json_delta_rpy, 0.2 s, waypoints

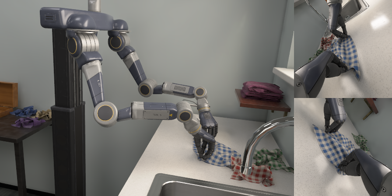R 595 -133 930, 3 -3 -100, 79 61 0, 0, tips 13 45 124, 22 50 125, 2 50 126, -12 47 121, -28 49 109. L 602 44 926, 6 -1 -100, -41 91 -3, 0, tips 14 -47 124, 22 -51 126, 5 -48 126, -12 -47 122, -28 -49 110. Base. Camera 596 -1188 1442, -23 94 -25, 97 25 5

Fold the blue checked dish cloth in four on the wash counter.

{"right": {"position": {"x": 0.3, "y": 0.2, "z": 0.3}, "rotation": {"roll": 0.1, "pitch": -0.8, "yaw": -0.3}, "thumb": {"thumb_x": 7.4, "thumb_y": 38.6, "thumb_z": -22.9}, "index": {"index_x": -3.7, "index_y": -22.7, "index_z": -11.3}, "middle": {"middle_x": 3.9, "middle_y": -12.2, "middle_z": -7.0}, "ring": {"ring_x": 0.0, "ring_y": 0.1, "ring_z": 0.1}, "little": {"little_x": -0.5, "little_y": -0.3, "little_z": -0.2}}, "left": {"position": {"x": -2.5, "y": 1.0, "z": -6.1}, "rotation": {"roll": 0.9, "pitch": 0.7, "yaw": -0.1}, "thumb": {"thumb_x": 6.5, "thumb_y": -39.4, "thumb_z": -23.7}, "index": {"index_x": -3.1, "index_y": 23.9, "index_z": -12.1}, "middle": {"middle_x": -0.2, "middle_y": 12.8, "middle_z": -7.9}, "ring": {"ring_x": 0.0, "ring_y": 0.1, "ring_z": 0.0}, "little": {"little_x": 0.2, "little_y": -0.8, "little_z": 0.0}}, "base": {"forward": -0.1, "left": -0.1, "turn_left": 0.0}}
